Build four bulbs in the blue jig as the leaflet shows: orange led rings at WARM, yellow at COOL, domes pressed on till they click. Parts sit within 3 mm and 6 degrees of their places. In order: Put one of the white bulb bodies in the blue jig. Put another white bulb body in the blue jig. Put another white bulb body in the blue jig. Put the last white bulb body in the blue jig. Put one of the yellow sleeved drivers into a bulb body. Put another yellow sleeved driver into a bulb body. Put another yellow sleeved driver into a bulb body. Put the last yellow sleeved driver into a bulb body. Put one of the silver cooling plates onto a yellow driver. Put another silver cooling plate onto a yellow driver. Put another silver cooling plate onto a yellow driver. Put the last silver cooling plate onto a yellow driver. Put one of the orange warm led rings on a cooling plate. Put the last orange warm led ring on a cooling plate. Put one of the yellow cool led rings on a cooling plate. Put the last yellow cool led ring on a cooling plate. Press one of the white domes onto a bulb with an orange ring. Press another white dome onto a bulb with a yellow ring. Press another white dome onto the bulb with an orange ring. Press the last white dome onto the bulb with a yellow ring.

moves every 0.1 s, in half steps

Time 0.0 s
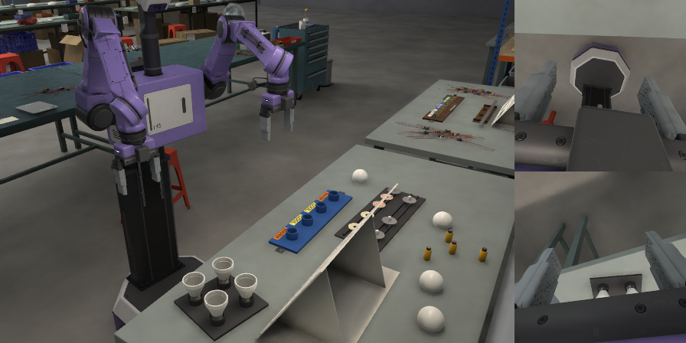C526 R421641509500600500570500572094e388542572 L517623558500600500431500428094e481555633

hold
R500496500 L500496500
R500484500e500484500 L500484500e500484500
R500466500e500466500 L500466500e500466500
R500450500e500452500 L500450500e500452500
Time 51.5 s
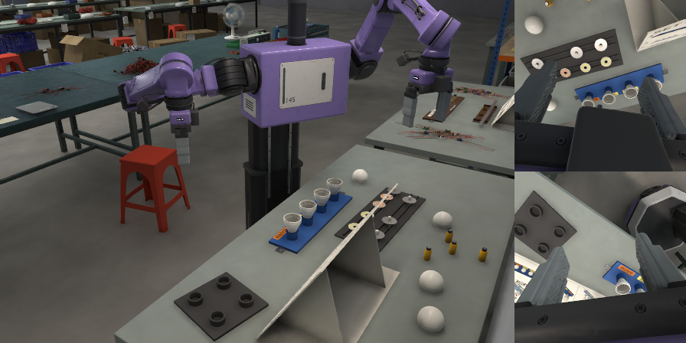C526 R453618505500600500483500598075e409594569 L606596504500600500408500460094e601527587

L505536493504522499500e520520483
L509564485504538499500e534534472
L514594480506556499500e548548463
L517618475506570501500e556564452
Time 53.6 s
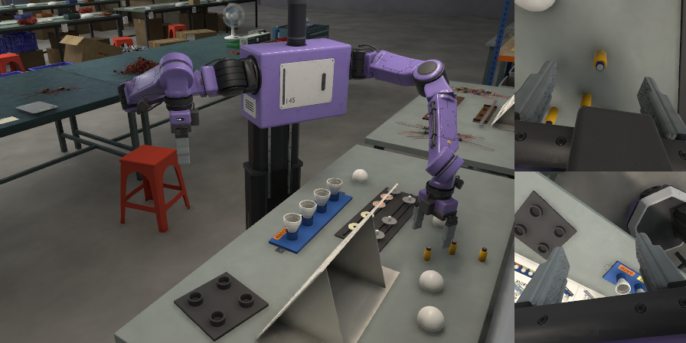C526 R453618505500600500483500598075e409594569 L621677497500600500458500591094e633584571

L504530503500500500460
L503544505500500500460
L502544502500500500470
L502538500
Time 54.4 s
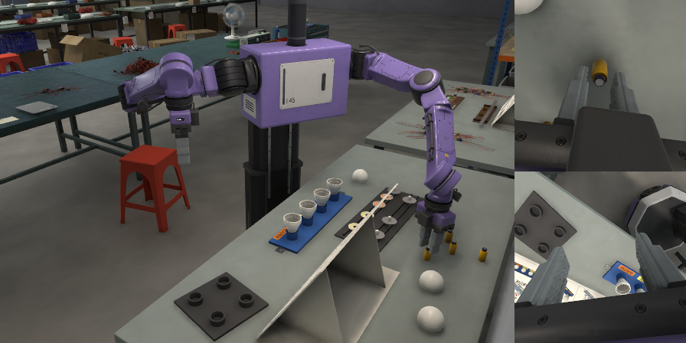C526 R453618505500600500483500598075e409594569 L622687498500600500458500591029e631591570

hold
L502500500500500500480
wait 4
L500500500500500500497
hold
hold
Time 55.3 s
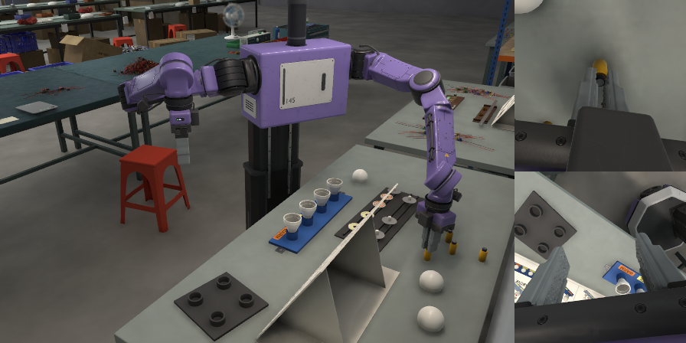C526 R453618505500600500483500598075e409594569 L622687498500600500458500591011e631591570

L498484502
L495466503
L487446512e522456512
L473438523e525444517
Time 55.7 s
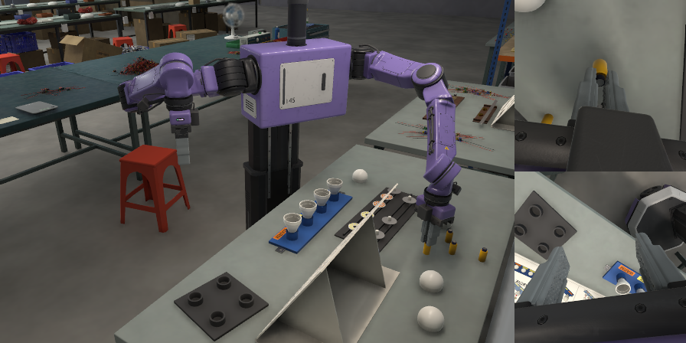C526 R453618505500600500483500598075e409594569 L621683499500600500458500591011e633586571

L451440543e530436524
L431448562
L418460574
L413470579
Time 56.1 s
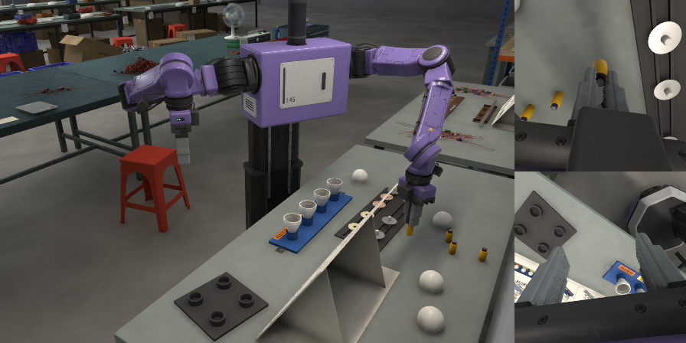C526 R453618505500600500483500599075e409594569 L608672510500600499458501591011e637574575

L410478582e500448512
L410482584502502500500e493456507
L410482584e487458504
L410480584502502500500e482456500
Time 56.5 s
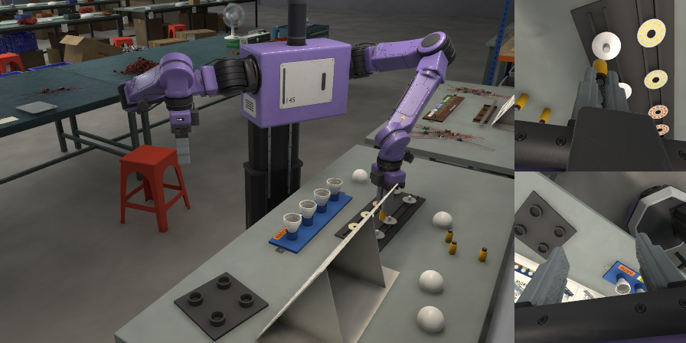C526 R453618505500600500483500598075e409594569 L592668525500600499459501591011e636565577

L412476587502502500500e476454499
L416472587e475454501
L416474587502502500500e468456498
L416478587e461462492
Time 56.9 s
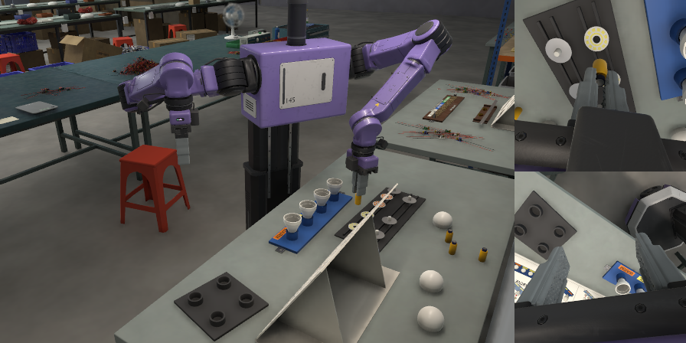C526 R453618505500600500483500598075e409594569 L577664540500600500460501592011e632556577

L413486589502504500500e452464486
L414492587e444470483
L416496583502504500500e439476480
L424498577e439482480
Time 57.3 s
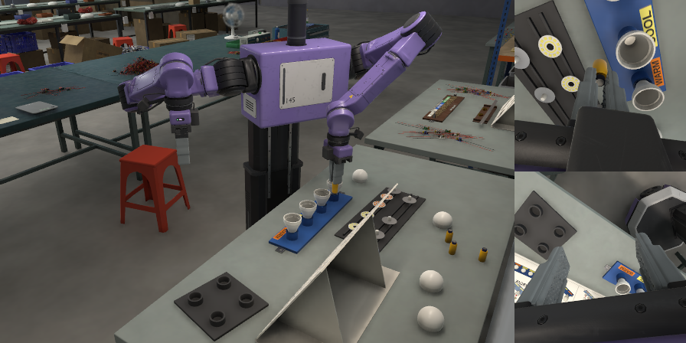C526 R453618505500600500483500598075e409594569 L562662556501600500462500592011e622550574

L439500559500502500500e450488484
L459502543500502502500e463494489
L477502522
hold
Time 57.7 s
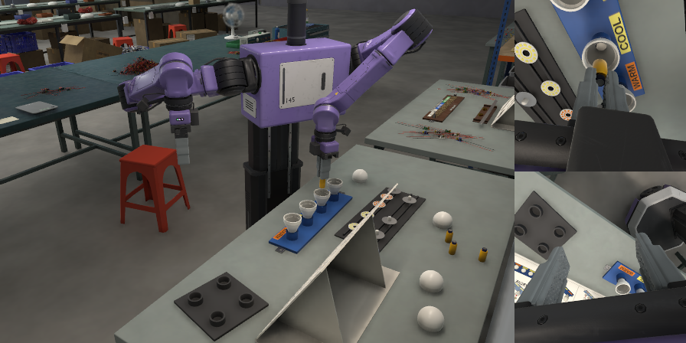C526 R453618505500600500483500598075e409594569 L554662563500600500463500593011e614549572

hold
hold
hold
L502512500
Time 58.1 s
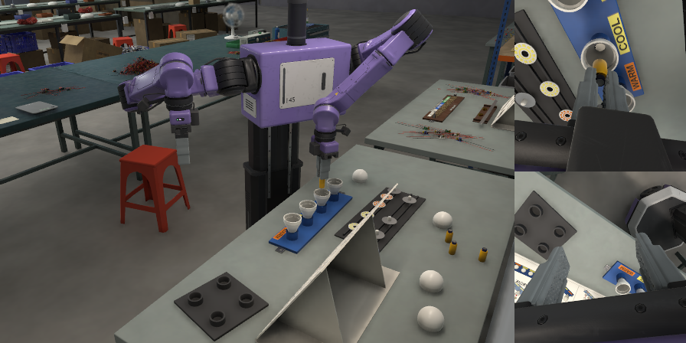C526 R453618505500600500483500598075e409594569 L554663563500600500463500593011e614549572

L504528501
L504548501
L504562503e481540474
L502560500
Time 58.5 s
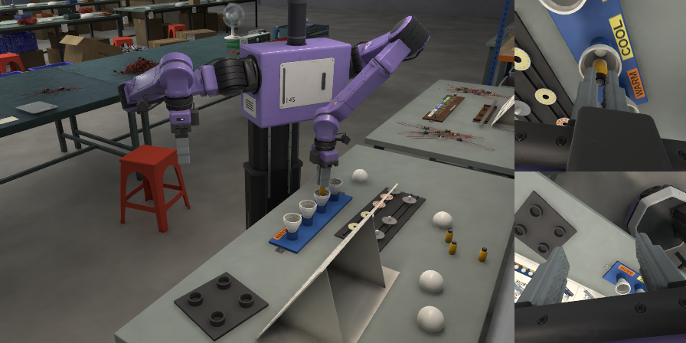C526 R453618505500600500483500598075e409594569 L555672564500600500463500593011e611553569

L500550502
L500536500500500500500
L502526502
L500514500
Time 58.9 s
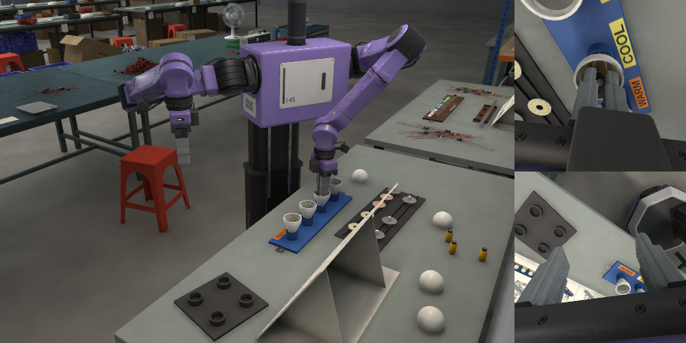C526 R453618505500600500483500598075e409594569 L555678564500600500463500593011e609558566

hold
hold
L502500500
hold
L502500500500500500504
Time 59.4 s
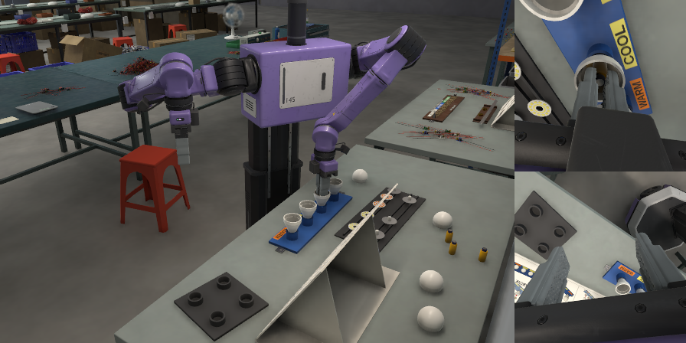C526 R453618505500600500483500598075e409594569 L555679564500600500463500593011e608559565

L500500500
L500498500
L500488500
L500472500
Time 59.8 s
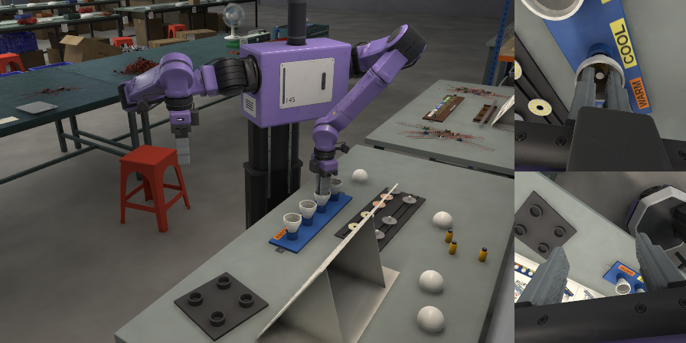C526 R453618505500600500483500598075e409594569 L555677563500600500463500593015e608558566

L500450500500498500500
L500434502e523458527
L500424500e528456532
L498424498500500500535e530460532
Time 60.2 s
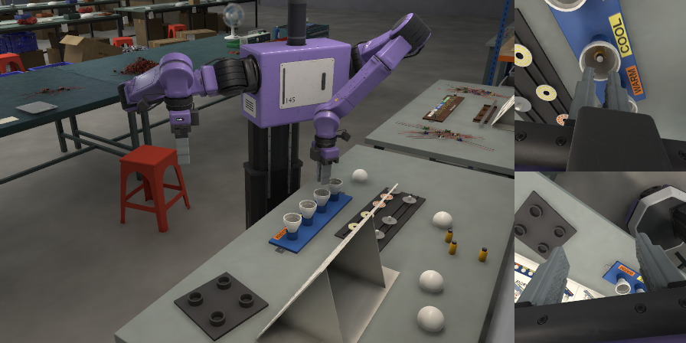C526 R453618505500600500483500598075e409594569 L555666563500600500462500593018e612551570

L498438498500502500500
L498456498
L498478500500502500500
L498490498
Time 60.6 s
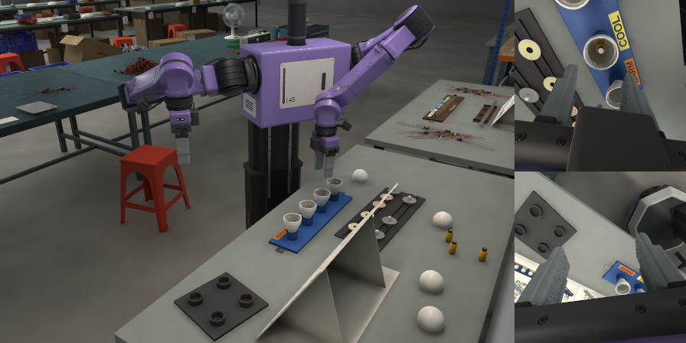C526 R453618505500600500483500598075e409594569 L555658563500600500463500593050e615546574

hold
hold
hold
B500500499
B498500493
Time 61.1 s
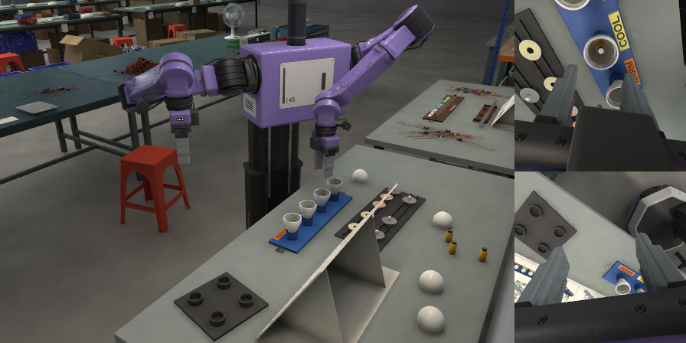C526 R453618505500600500483500599075e409594569 L555658563500600500463500593050e615546574

B496500481
B493500467
R495500503 B490500454
B487501443
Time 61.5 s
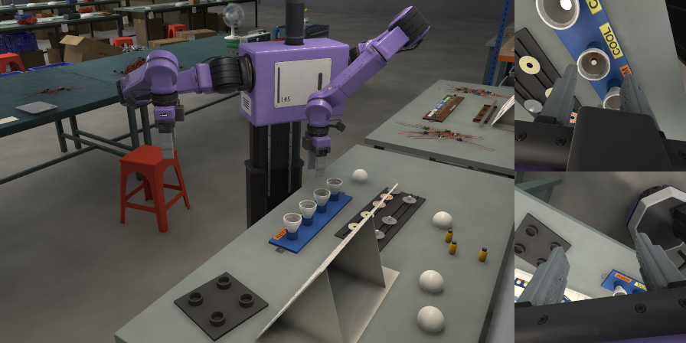C526 R443618514500600500491500600075e404594582 L549658563500600500471500596050e610546569

R495498505 B485501434
L498500502500502500500 B483501429
R499498504500502500500 B482501426
B482501423
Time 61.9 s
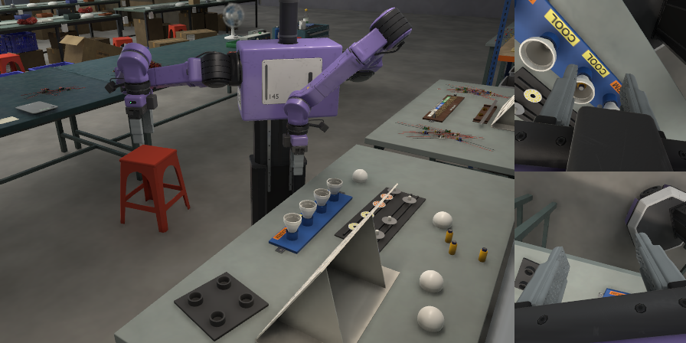C526 R417618545500600500515500599075e396594615 L531658568500600500495500600050e595546560

B483501424
B484501429
R502500498 B485501436
B487501444
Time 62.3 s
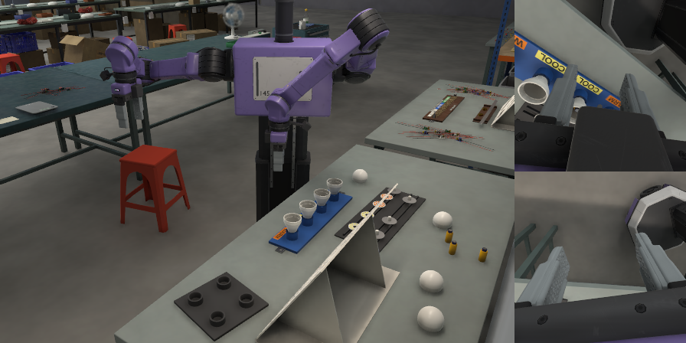C526 R402618573500600500533500594075e395594650 L519658575500600500514500599050e578546555

B490501455
L502500498 B493500468
R503500494 B496500482
L503500496
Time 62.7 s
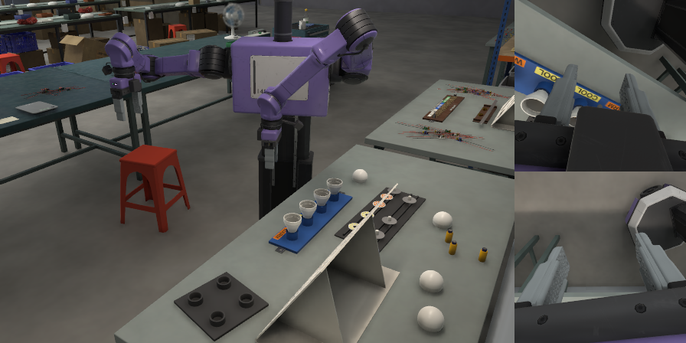C526 R397618590500600500543500590075e398594667 L513658579500600500524500597050e570546553

R503500494500498500500 L503500496500498500500
hold
hold
hold
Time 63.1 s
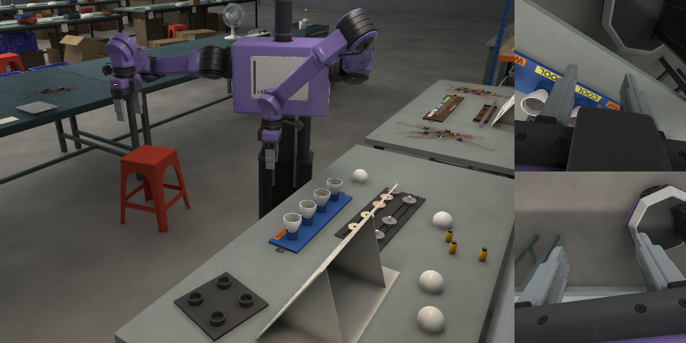C526 R397618589500600500542500591075e398594667 L514658579500600500523500597050e570546553

hold
hold
R500500498
hold
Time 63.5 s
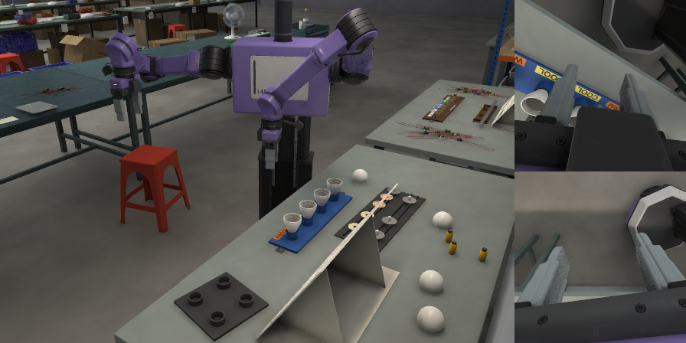C526 R397618589500600500542500591075e398594667 L514658579500600500523500597050e570546553

hold
hold
L514502489500500500506
L532506472
L559510448
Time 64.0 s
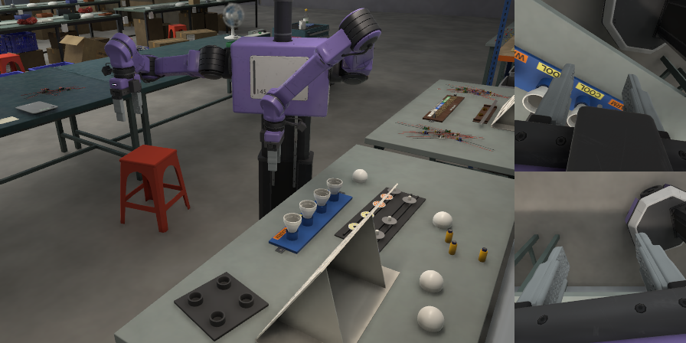C526 R397618589500600500542500591075e398594667 L517659576500600500523500597056e572546553

L578514434e590508487
L594516425500498500500e608512491
L601518422e615516496
L605518423e615516506
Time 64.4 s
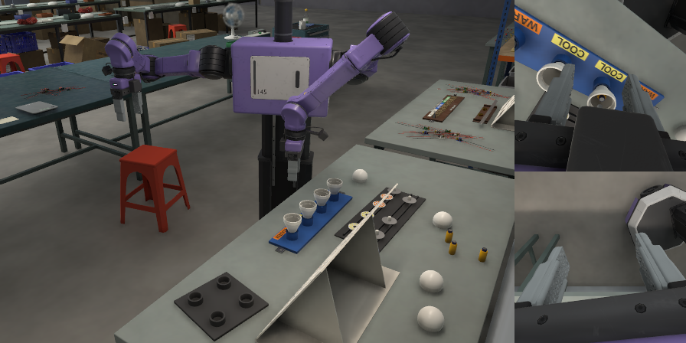C526 R397618589500600500542500591075e398594667 L531661564499600500522500598056e590548551

L606518425e613518516
L610518430e611516526
L611518432e608520533
L615518435e604524539
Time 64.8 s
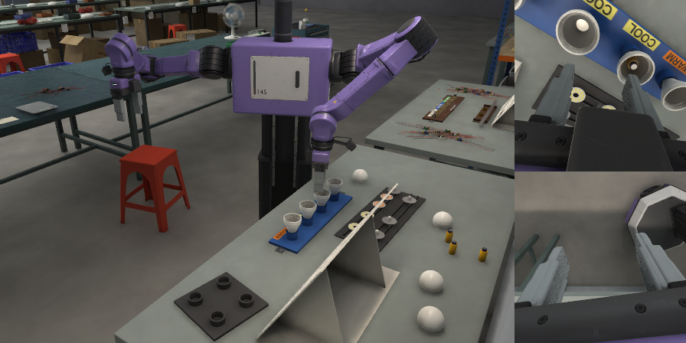C526 R397618589500600500542500591075e398594667 L553665549499600500522500598056e611552554

L616518437e601528546
L618518440e594530551
L617518442e587532556
L619518444498498498500e580532559
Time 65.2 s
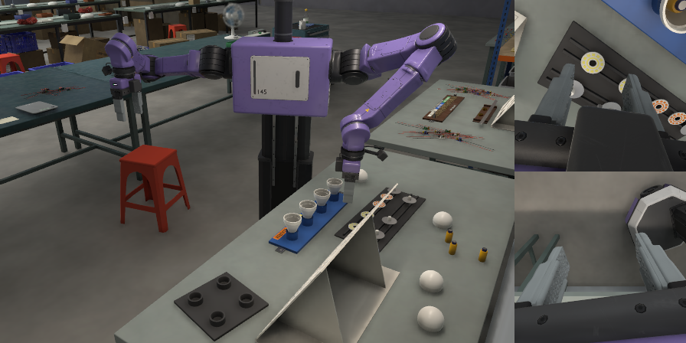C526 R397618589500600500542500591075e398594667 L574668538499600500522500598056e630557563

L619516444e568536556
L621516446e559534554
L621516444e551536551
L621516444500500498500e542538545
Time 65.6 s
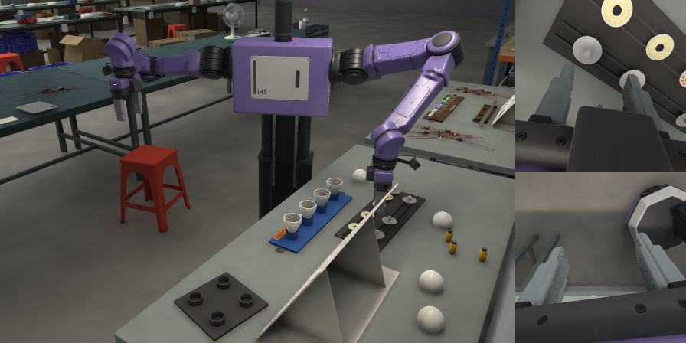C526 R397618589500600500542500591075e398594667 L595671528499600500521500598056e642564574

L621516444e533538537
L621514444e525532529
L619514442e517528518
L620514440e507524504
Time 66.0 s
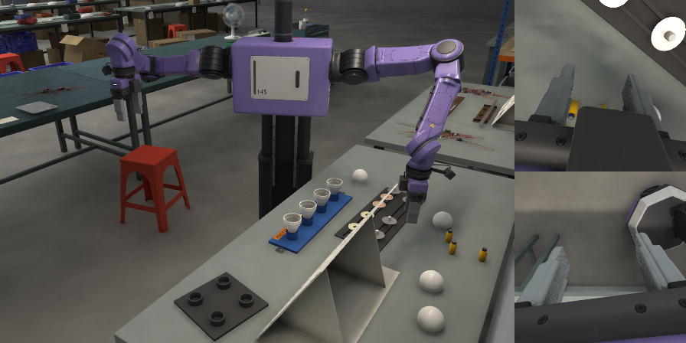C526 R397618589500600500542500591075e398594667 L616674518499600500521500598056e647571579

L618514440e500520492
L616512441
L607510446
L584506455
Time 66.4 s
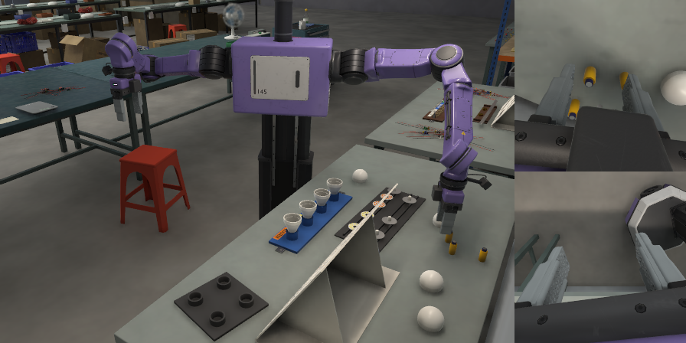C526 R397618589500600500542500591075e398594667 L634677509500600501521499598056e646574577

L560504467
L530502481
L512500492
hold
